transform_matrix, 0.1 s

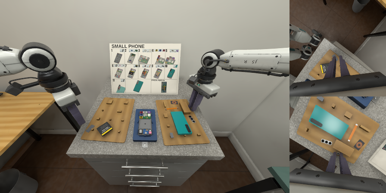R 540 -254 18, 0 0 -100, 91 41 0, 14. L 422 268 67, 0 0 -100, 71 70 1, 14. Base. Head 0 40. Camera 155 0 418, 76 0 -64, 0 -100 0
right matrix: -0.406 0.914 0.000 0.540 0.914 0.406 -0.001 -0.254 -0.001 0.000 -1.000 0.018; gripper: 0.014
left matrix: -0.701 0.713 0.004 0.422 0.714 0.701 0.003 0.268 -0.001 0.005 -1.000 0.067; gripper: 0.014
base: 0.000 0.000 0.000
head: 0.000 0.700

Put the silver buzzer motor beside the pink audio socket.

right matrix: -0.406 0.914 0.001 0.540 0.914 0.406 0.000 -0.254 -0.001 0.001 -1.000 0.018; gripper: 0.008
head: 0.002 0.700
